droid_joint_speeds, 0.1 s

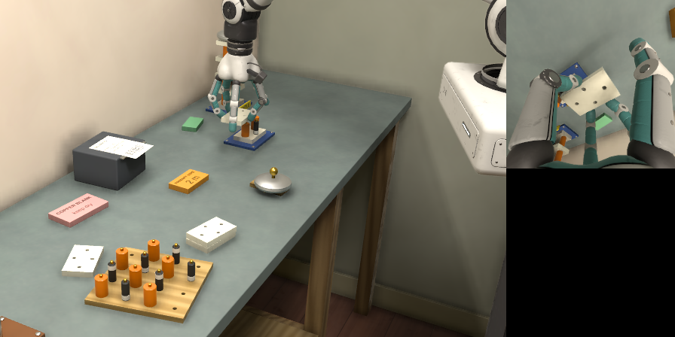R joints 40 60 72 0 48 -21, 563 -414 92, 0 0 -100, 95 -32 -1, 53, tips 0 -35 146, 89 -29 145, 20 28 146, -20 28 146, -100 -33 140. Torso joints 778. Camera 437 1116 673, 5 -90 -43, -100 -8 5

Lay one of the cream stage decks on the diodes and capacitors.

[0.28, 0.23, -0.42, 0.02, 0.21, -0.19, 0.76, 0.000, 0.000, 0.000, 0.000, 0.000, 0.000, 0.000, 0.000, 0.000, 0.000, 0.000, 0.000, 0.000, 0.000, 0.000, 0.000]
